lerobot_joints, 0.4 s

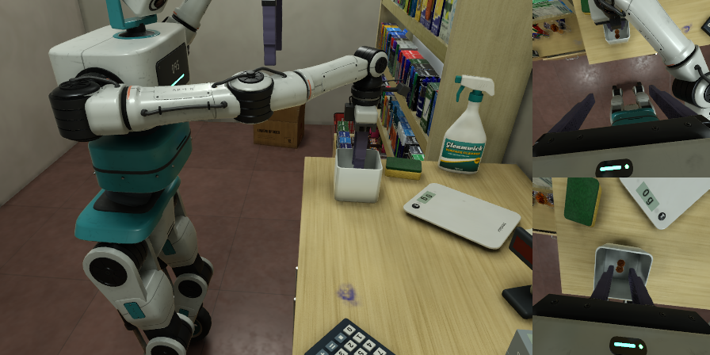R joints 90 -13 -80 29 -99 95 -138, 585 29 83, 0 0 -100, 0 -100 0, 35. L joints 145 14 -107 83 -37 97 -116, 371 39 359, 0 0 -100, 0 -100 0, 128. Torso joints 392. Camera 471 -875 573, -11 85 -51, 99 12 -2
{"right_j1.pos": 89.8, "right_j2.pos": -12.7, "right_j3.pos": -79.6, "right_j4.pos": 29.1, "right_j5.pos": -99.3, "right_j6.pos": 95.0, "right_j7.pos": -138.3, "right_grip.pos": 28, "left_j1.pos": 145.5, "left_j2.pos": 14.2, "left_j3.pos": -107.2, "left_j4.pos": 82.8, "left_j5.pos": -37.3, "left_j6.pos": 97.1, "left_j7.pos": -116.5, "left_grip.pos": 100, "t1.pos": 391.7}

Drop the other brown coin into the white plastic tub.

{"right_j1.pos": 98.6, "right_j2.pos": -9.9, "right_j3.pos": -76.2, "right_j4.pos": 34.3, "right_j5.pos": -95.4, "right_j6.pos": 103.9, "right_j7.pos": -135.2, "right_grip.pos": 59, "left_j1.pos": 145.5, "left_j2.pos": 14.1, "left_j3.pos": -107.2, "left_j4.pos": 82.8, "left_j5.pos": -37.3, "left_j6.pos": 97.1, "left_j7.pos": -116.4, "left_grip.pos": 100, "t1.pos": 391.6}
